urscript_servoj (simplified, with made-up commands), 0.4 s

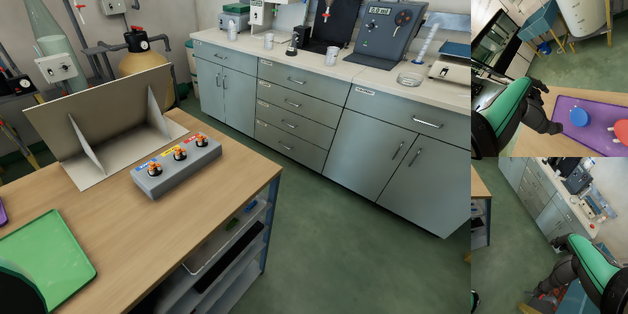R joints 36 112 -26 137 85 -54 44, 381 -321 257, -1 0 -100, 100 0 -1, 96, tips 15 -12 123, 21 106 124, 4 106 125, -13 107 122, -28 104 102. L joints -28 58 80 60 18 -78 36, 50 894 166, -2 2 -100, 27 -96 -2, 52, tips 15 -1 125, 15 -93 125, 6 -44 74, -10 -40 66, -22 -39 60. Torso joints 327. Base. Head 17 39. Camera 103 25 531, 71 23 -67, 30 -96 -1
right: servoj([0.6207, 1.9596, -0.4538, 2.3831, 1.4780, -0.9357, 0.7593])
right: rq_move(0)
right: set_thumb([0.015, -0.012, 0.123])
right: set_index([0.021, 0.106, 0.124])
right: set_middle([0.004, 0.106, 0.125])
right: set_ring([-0.013, 0.107, 0.122])
right: set_little([-0.028, 0.104, 0.102])
left: servoj([-0.4815, 1.0159, 1.3902, 1.0444, 0.3106, -1.3631, 0.6360])
left: rq_move(118)
left: set_thumb([0.015, -0.001, 0.125])
left: set_index([0.015, -0.093, 0.125])
left: set_middle([0.006, -0.044, 0.074])
left: set_ring([-0.010, -0.040, 0.066])
left: set_little([-0.022, -0.039, 0.060])
set_torso([0.327])
set_base([0.000, 0.000, 0.0000])
set_head([0.3005, 0.6807])

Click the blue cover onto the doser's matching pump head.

right: servoj([0.6174, 1.9569, -0.4535, 2.3824, 1.4741, -0.9358, 0.7610])
left: servoj([-0.4613, 0.8820, 1.2693, 1.1017, 0.4078, -1.1829, 0.5167])
left: rq_move(117)
left: set_thumb([0.015, -0.001, 0.124])
left: set_middle([0.007, -0.044, 0.074])
left: set_little([-0.021, -0.039, 0.060])
